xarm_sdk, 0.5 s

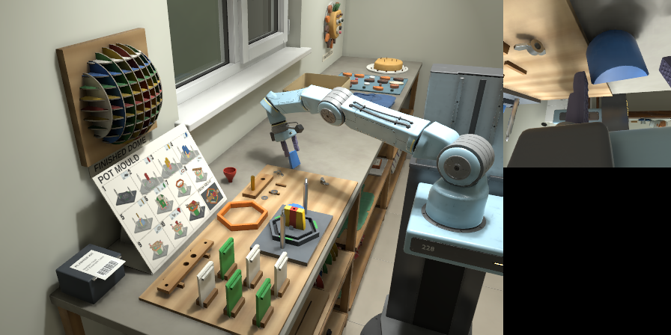R -195 -590 70, 15 37 -92, -99 13 -11, 70. Base. Camera 1232 -65 784, -80 -38 -45, -42 91 -2
arm.set_servo_cartesian([-195.4, -590.3, 70.2, -173.2, 22.3, -95.0])
arm.set_gripper_position(831)
base.move(0.0, 0.0, 0.0)

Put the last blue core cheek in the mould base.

arm.set_servo_cartesian([-196.4, -590.8, 62.2, -173.3, 22.2, -95.1])
base.move(-0.1, 0.0, 0.0)
